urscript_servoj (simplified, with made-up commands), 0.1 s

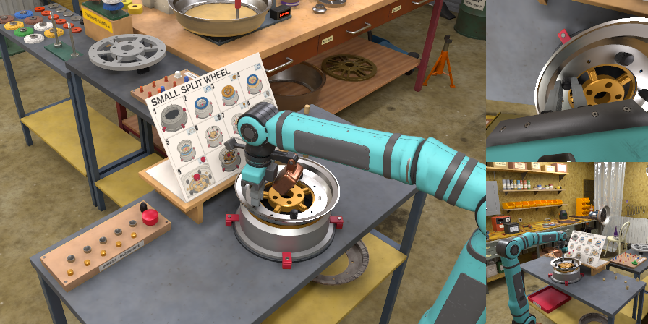R joints -27 -10 109 0 81 167, 498 219 105, 0 0 -100, 64 -77 0, 18. Base. Camera -378 736 986, 70 -38 -60, -46 -89 2
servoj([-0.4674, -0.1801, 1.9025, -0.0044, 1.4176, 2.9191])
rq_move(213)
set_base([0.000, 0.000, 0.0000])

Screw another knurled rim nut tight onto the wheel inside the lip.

servoj([-0.4668, -0.1791, 1.9037, -0.0046, 1.4168, 2.9311])
rq_move(230)
